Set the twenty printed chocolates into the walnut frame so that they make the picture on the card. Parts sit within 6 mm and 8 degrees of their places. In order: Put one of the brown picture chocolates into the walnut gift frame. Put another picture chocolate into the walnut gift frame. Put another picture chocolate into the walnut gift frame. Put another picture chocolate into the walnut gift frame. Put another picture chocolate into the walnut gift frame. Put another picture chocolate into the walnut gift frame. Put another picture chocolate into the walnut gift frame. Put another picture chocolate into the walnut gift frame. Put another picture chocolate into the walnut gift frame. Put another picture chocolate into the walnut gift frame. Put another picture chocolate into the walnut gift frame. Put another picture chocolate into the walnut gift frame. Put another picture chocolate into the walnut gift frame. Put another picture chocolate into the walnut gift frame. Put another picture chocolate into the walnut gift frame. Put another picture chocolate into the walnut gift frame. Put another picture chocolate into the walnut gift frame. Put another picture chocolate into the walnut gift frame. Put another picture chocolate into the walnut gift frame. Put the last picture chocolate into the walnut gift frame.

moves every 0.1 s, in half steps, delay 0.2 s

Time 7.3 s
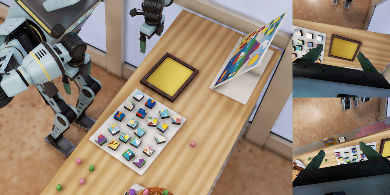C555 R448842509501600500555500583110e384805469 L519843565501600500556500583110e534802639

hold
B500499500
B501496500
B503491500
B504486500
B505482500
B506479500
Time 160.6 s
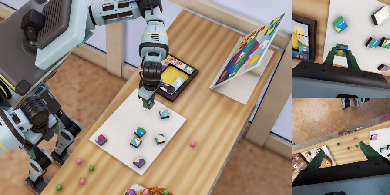C555 R424842440501600500556500583110e361806400 L521880516500600500445500417035e515812589

L586500596502502500500
L586500594
L582500590500502498500
L576502586500502498500e486510542
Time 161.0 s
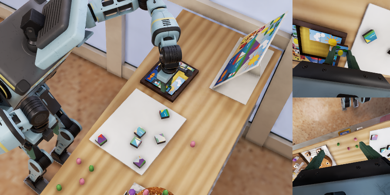C555 R424842440501600500556500583110e361806400 L539880537499600500443500418035e513816607

L564508572500502500500
L552510556500502500500
L536514540
L524514526
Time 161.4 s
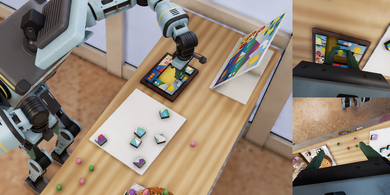C555 R424842440501600500556500583110e361806400 L555881555499600500442499418035e510819617

L512510514
L506504506
hold
hold
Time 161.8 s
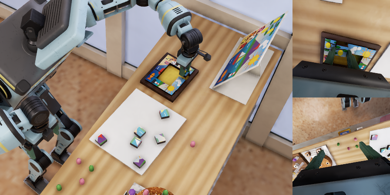C555 R424842440501600500556500583110e361806400 L559884560500600500442500419035e509821618

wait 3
L500506500500502500500
L500514500
L500520500
L500520500
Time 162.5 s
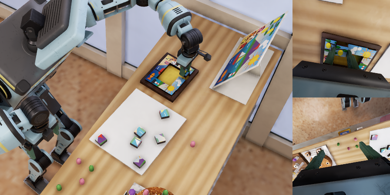C555 R424842440501600500556500583110e361806400 L559884560500600500441500419035e509821618

L502514498
L504508496
L502504498
L500504500500500500510
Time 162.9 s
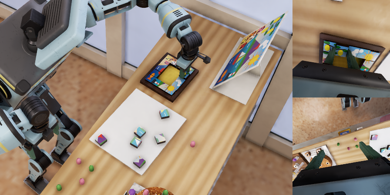C555 R424842440501600500556500583110e361806400 L559888560500600500441500419035e510822618

L500502500500500498508
hold
hold
L500498500
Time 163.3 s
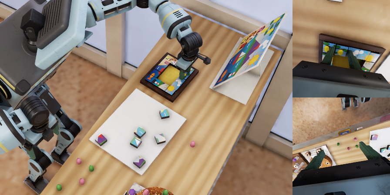C555 R424842440501600500556500583110e361806400 L560889560500600500441500419045e510823618

L500490500
L498478494
L490468470
L478462438500504500500
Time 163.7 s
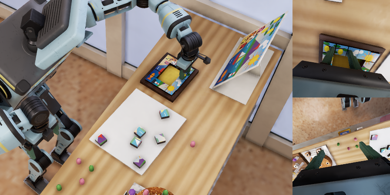C555 R424842440501600500556500583110e361806400 L560888560500600500441500419043e510822618

L466474408500510500500e516474446
L460490390500514500500e520476428
L456496382500520502500e522484412
L455498380500524502500e518490408
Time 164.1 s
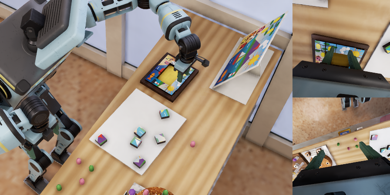C555 R424842440501600500556500583110e361806400 L556881548501600500438500421043e512819611

L455502380500526500500e512490406
L455502378498526500500
L455500378498528500500
L456502382500528500500
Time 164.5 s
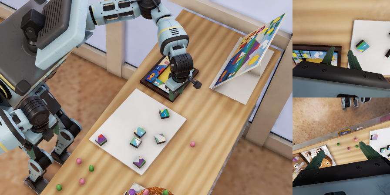C555 R424842440501600500556500583110e361806400 L546881522500600500426500433043e516816591

L458500386500526500500
L460504394498526500500
L466512412498526500500
L474516430498522500500
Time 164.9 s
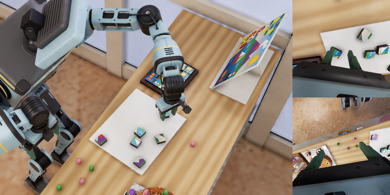C555 R424842440501600500556500583110e361806400 L537881495500600501414500449043e516817568

L482520452500516500500
L490518468500512498500
L496512484
L498504494498502500500
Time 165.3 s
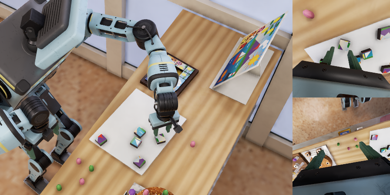C555 R424842440501600500556500583110e361806400 L531884479499600500407500464043e512820553

hold
L500502500
hold
hold
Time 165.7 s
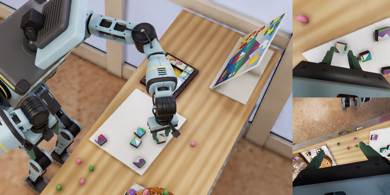C555 R424842440501600500556500583110e361806400 L531886477500600500406500467043e511821551

hold
L500506502500502500500
L502514502
L502520502
L500520500
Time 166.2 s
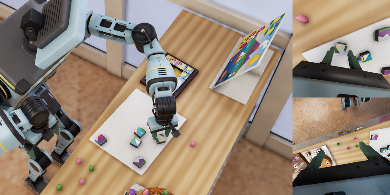C555 R424842440501600500556500583110e361806400 L531886477500600500405500468043e512822551

L500514500e498496498
L500506500500500500487e498494500
hold
hold
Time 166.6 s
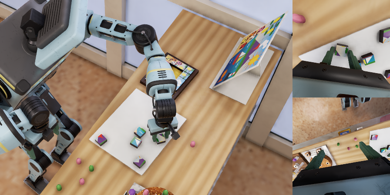C555 R424842440501600500556500583110e361806400 L531891477500600500405500468043e512823551

hold
L500500500
L500490500
L500476504
L506458524500498500500
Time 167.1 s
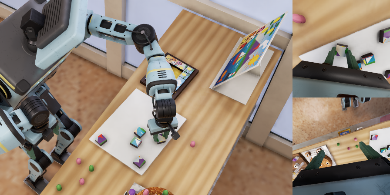C555 R424842440501600500556500583110e361806400 L531890477500600500405500468035e512823551

L514448552500492500500
L524460588500472500500
L530482616500450500500
L535496630502428500500
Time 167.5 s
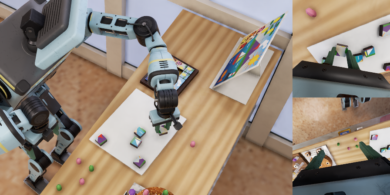C555 R424842440501600500556499583110e361806400 L533881485500600500407500463035e513818557

L535500632502412502500e506486620
L533500632502402500500
L533498632502400500500
L535498630502402500500
